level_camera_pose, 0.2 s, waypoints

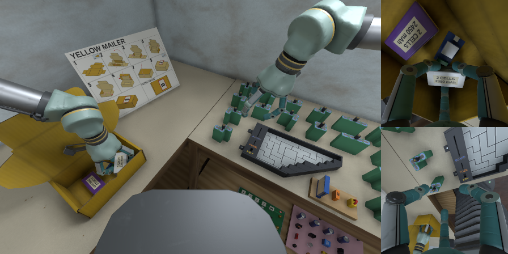R 203 335 372, -20 98 8, 5 9 -99, 67, tips 0 -42 146, 36 21 147, -36 21 146. L -258 494 267, 0 100 0, -70 0 71, 42, tips 0 26 145, 19 -5 142, -36 -20 146. Base. Head 0 48. Camera 516, 0 75 66, 100 0 0
R551584343480598508505509401067t500500500i500500500m500500500 L436623317500600500430500571042t500500500i500500500m500500500 B500500500 E500500

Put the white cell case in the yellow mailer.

R549579337478596519543527414068t500501500i501501500 L436621317500600500430500572047t500504500i503497501m498499500 E499500
